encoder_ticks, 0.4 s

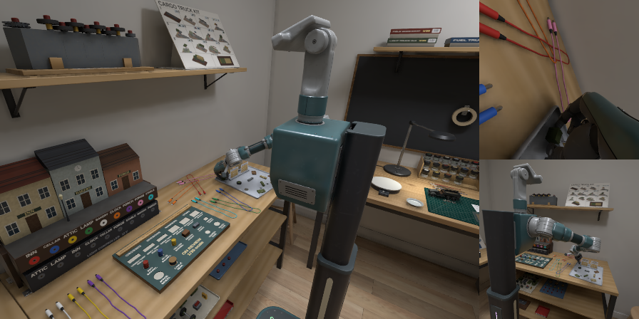R joints 60 56 -89 89 21 -53 47, 598 -346 22, 6 -47 -88, 99 13 0, 13, tips 15 27 124, 16 66 125, 6 44 74, -10 40 66, -21 39 60. Torso joints 745. Base. Camera -118 651 680, 48 -78 -40, -85 -53 2
2725,2684,1032,3058,2285,1447,2586,13,15,27,124,16,66,125,6,44,74,-10,40,66,-21,39,60,745,0,0,2048

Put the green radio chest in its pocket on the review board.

2725,2685,1032,3058,2285,1447,2586,3,15,33,124,16,57,126,6,44,74,-10,40,65,-22,39,59,745,0,0,2048
